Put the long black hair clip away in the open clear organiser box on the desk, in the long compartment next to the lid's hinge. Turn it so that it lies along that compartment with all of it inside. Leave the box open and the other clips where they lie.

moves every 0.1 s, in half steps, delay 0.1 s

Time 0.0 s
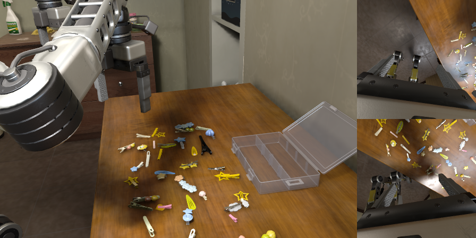C525 R468563403500600500581500441110e456534337 L414552475500600500581500441110e348507502

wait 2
R504500499500504500500
R508502499502508500500
R511502496502514500500
R517504495502520502500
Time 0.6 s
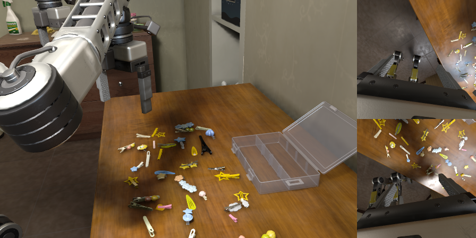C525 R469563403500600501578500438110e456535337 L414552475500600500581500441110e348507502

R521504494504526501500
R525506492504530501500e493516495
R529510489505534503500e493522493
R533512490507540503500e493522493
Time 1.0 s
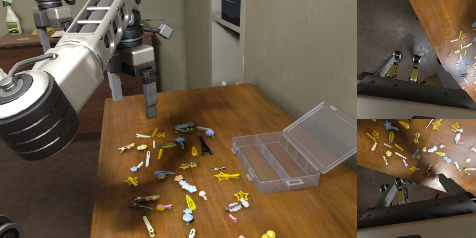C525 R474564401499600504564503423110e455537336 L414553475500600500581500441110e348507502

R533514490507544505500e496522499
R535520490505546505500e496528499
R537524490505548507500e496530501
R537528492508552509500e497534505
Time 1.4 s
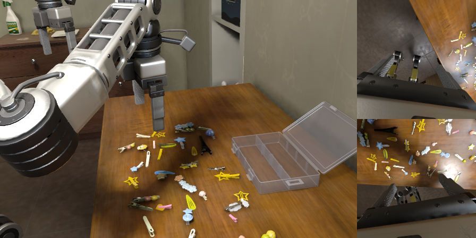C525 R482568399497600509534509406110e454542335 L414552475500600500581500441110e348507502

R537532494506554509500e497532505
R536536500504552511500e500536512
R533540504504552513500e503538518
R530544509502552514500e504538522
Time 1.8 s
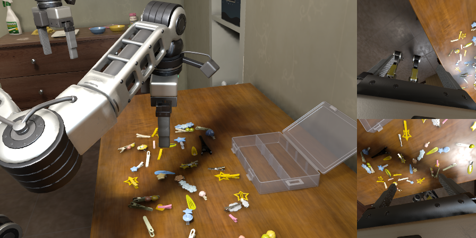C525 R490576398493599515492515401110e454549337 L414552475500600500581500441110e348507502

R529546515500552514500e507536527
R528546524500550514500e508536533
R523548530498548514500e511534539
R521546537494546515500e513526542
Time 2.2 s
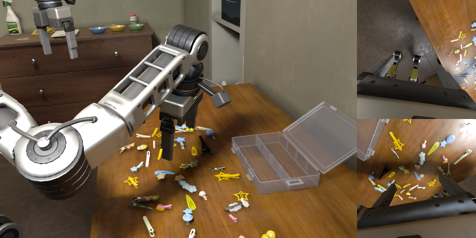C525 R497586402489597519453512412110e455557343 L414552475500600500581500441110e348507502

R519542541494544513500e514524546
R518536546494542511500e515520550
R517532550491538510500e515514552
R515526552489536506500e517508554
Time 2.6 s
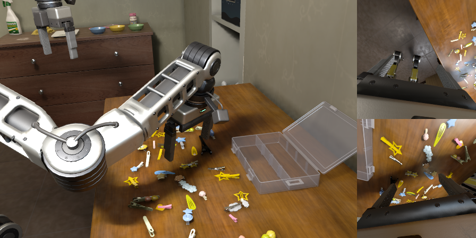C525 R501595412484597518426501433110e458563353 L414552475500600500581500441110e348507502

R513518555489534504500e517502552
R515512552488532502500e517496552
R517506550489530498500e515492550
R516502546489526496500e512490547
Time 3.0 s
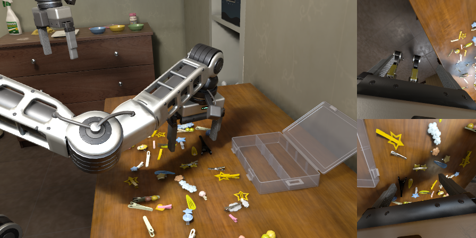C525 R504599424486598513411493454110e462563366 L414552475500600500581500441110e348507502

R513498542489524496500e512488545
R515492540489524494500e511484543
R516488536491522493500e511480539
R515486530493520493500e508482533
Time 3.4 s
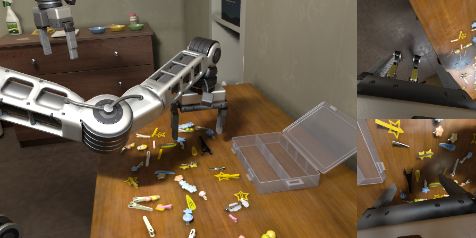C525 R507598433491599506404493472110e465560376 L414553475500600500581500441110e348507502

R514486524492516491500e507482527
R512486520492514491500e506484523
R511488516495512493500e503488520
R508490513497510494500e503490516
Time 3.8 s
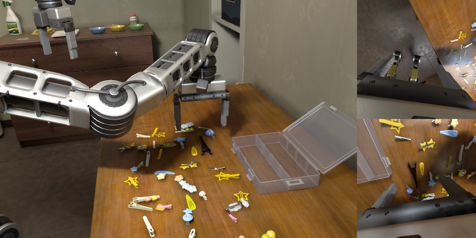C525 R510595438498600501401498485110e466556383 L414553475500600500581500441110e348507502

R506492509497506496500e502490510
R503496506500504498500
hold
R500500500500500500500
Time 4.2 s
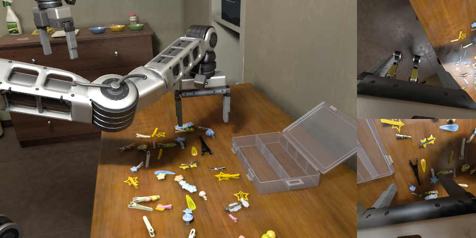C525 R511593440500600500401500490110e467554385 L414553475500600500581500441110e348507502

hold
R500500500
R500500500500500500460
R500506502500500500460
R500512502500500500460
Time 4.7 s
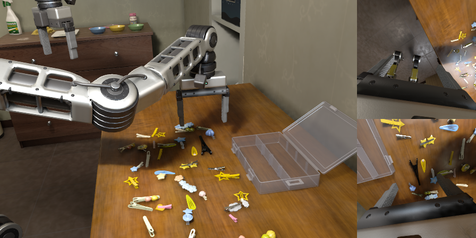C525 R512594440500600500401500490086e467554386 L414552475500600500581500441110e348507502

R498516502500500500460
R498516502500500500460
R500516502
R500516500
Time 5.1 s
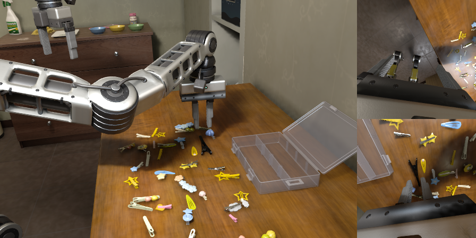C525 R511597441500600500401500489023e467555386 L414552475500600500581500441110e348507502

R500516500
R500516500
R500518502
R500522502500498500500
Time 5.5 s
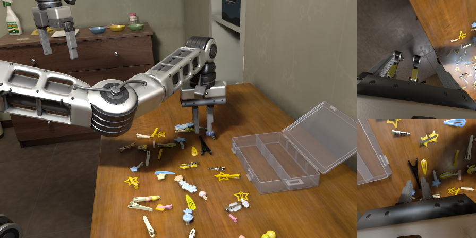C525 R511601441500600500401500490023e466557386 L414552475500600500581500441110e348507502

R498532500
R498540500
R500534500
R500524500
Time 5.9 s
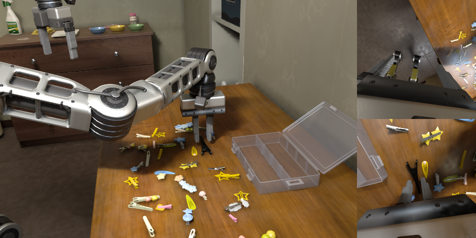C525 R511608441500600500401500489023e465559386 L414552475500600500581500441110e348507502

R500512500
hold
hold
R500500500500500500486
hold
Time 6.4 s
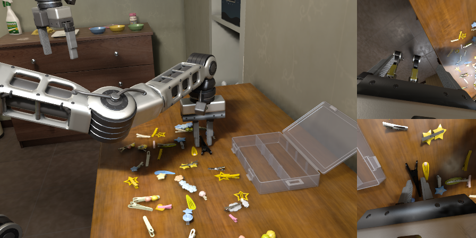C525 R511610441500600500401500489023e465560386 L414552475500600500581500441110e348507502

hold
hold
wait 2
R500482500
R504462497
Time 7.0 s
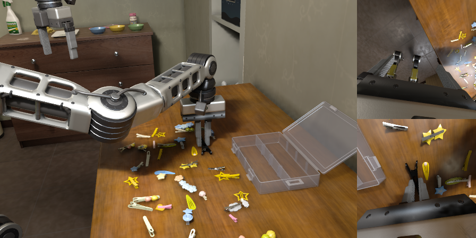C525 R511610441500600500401500489012e465560386 L414552475500600500581500441110e348507502

R516440489501500494500
R533428478502500486500
R558440462503502481500
R580464448502502477500
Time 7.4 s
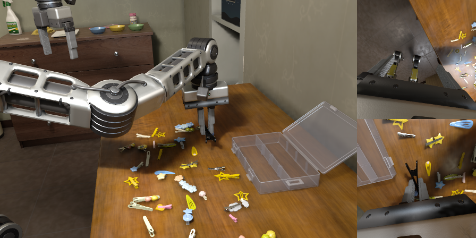C525 R515598438506600501401506489012e467555383 L414552475500600500581500441110e348507502

R593482439502500473500
R595492437503500471500
R595500437503500471500
R593506437504500473500
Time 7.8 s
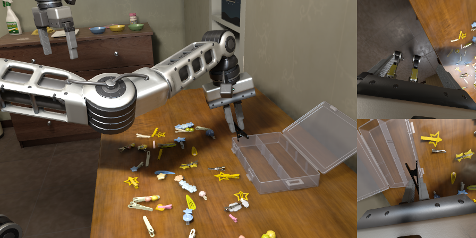C525 R534593426524597503404524490012e468551377 L414552475500600500581500441110e348507502

R588512442502500475500
R580516448503502479500
R560518461502500486500
R538516475500500490500
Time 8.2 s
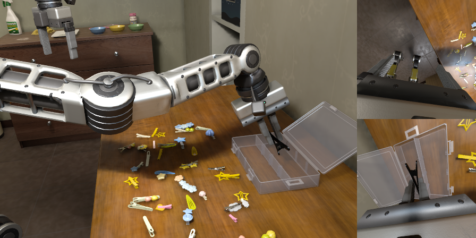C525 R554595413541591504409541491012e468550375 L414552475500600500581500441110e348507502

R518510489
R506504499
hold
hold
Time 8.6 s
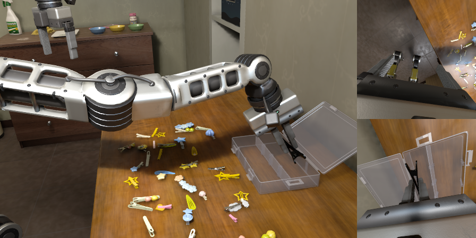C525 R559597409545589504411545491012e468550378 L414552475500600500581500441110e348507502

hold
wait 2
R502516502
R504530501
R508538501
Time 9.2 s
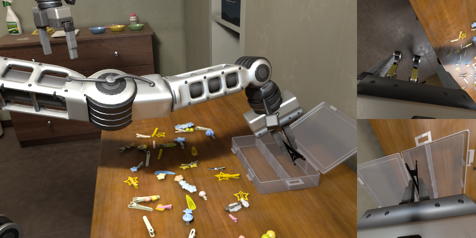C525 R559600410545589505411545491012e468550378 L414552475500600500581500441110e348507502

R508540501
R509530503
R506520501
R502510500
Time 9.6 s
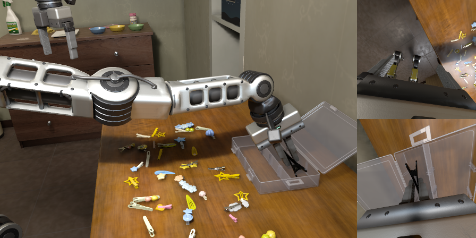C525 R561607410545589505411545491012e468551385 L414552475500600500581500441110e348507502

hold
hold
hold
R500500500500500500510
R500500500500500500507
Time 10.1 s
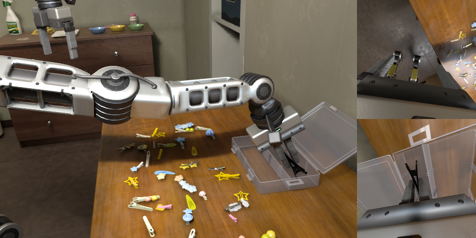C525 R561608410545589505411545491012e468551386 L414552475500600500581500441110e348507502

hold
hold
R500498500
R498492500
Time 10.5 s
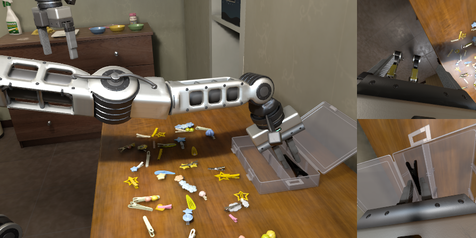C525 R561608410545589505411545491019e468551386 L414552475500600500581500441110e348507502

R494480499
R489466498
R483448497
R477430498e499492449
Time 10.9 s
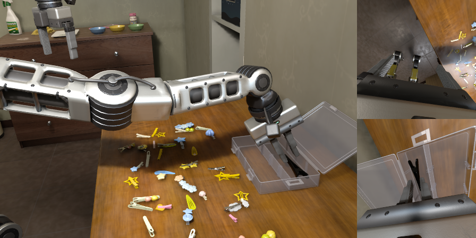C525 R559602410545589504411545491019e468551381 L414552475500600500581500441110e348507502

R473420496500500500540e500488455
R473414496500500500540
R475422498500500500527
R480436499
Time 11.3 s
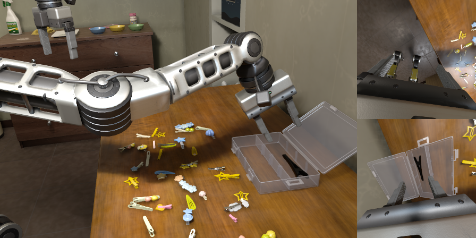C525 R554584409546589504412546491060e468548370 L414552475500600500581500441110e348507502

R487458498
R496482499
hold
hold
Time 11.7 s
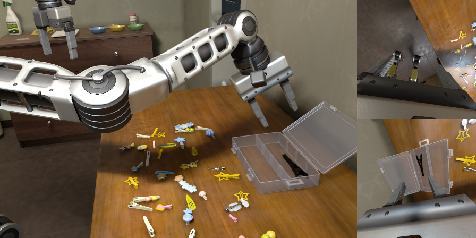C525 R551576408546589504412546491060e468545367 L414553475500600500581500441110e348507502

hold
hold
hold
hold
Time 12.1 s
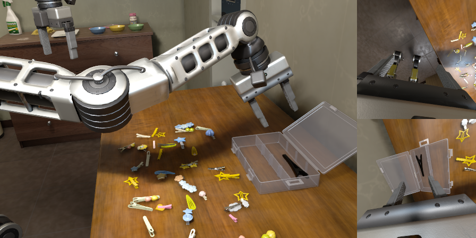C525 R551577409545589504412546491060e468545367 L414552475500600500581500441110e348507502

hold
hold
hold
hold
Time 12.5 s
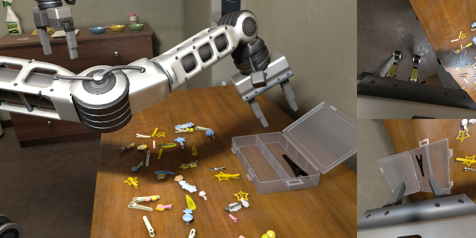C525 R551577409545589504412546491060e468545368 L414552475500600500581500441110e348507502

done
